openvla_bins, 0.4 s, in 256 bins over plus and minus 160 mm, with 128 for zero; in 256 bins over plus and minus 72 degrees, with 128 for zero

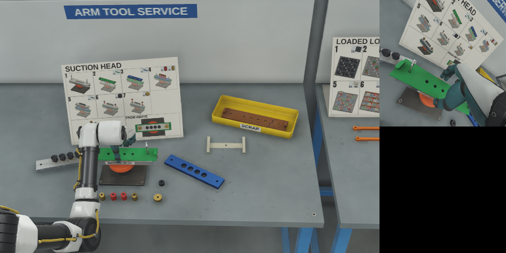R -236 84 1742, 2 71 70, 9 -70 71, 58, tips 15 11 124, 23 84 125, 7 84 125, -10 40 63, -21 39 58. Base. Camera 1379, -5 -71 -70

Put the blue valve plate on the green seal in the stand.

132 119 119 128 128 128 165 128 129 128 128 128 128 128 128 128 128 128 129 128 128 129 128 128 128
